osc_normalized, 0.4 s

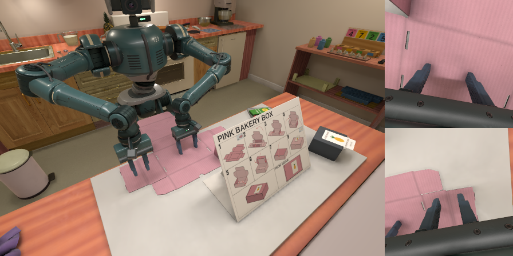R 548 -235 912, 14 1 -99, -2 -100 -2, 34. L 477 3 829, 22 -1 -98, -3 -100 0, 70. Base. Camera 1007 -310 1426, -66 42 -61, 55 84 -1

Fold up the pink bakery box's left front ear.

[0.149, -0.062, -0.002, 0.000, 0.000, 0.000, 0.39, 0.000, 0.000, 0.000, 0.000, 0.000, 0.000, -0.28, 0.000, 0.000, 0.000]
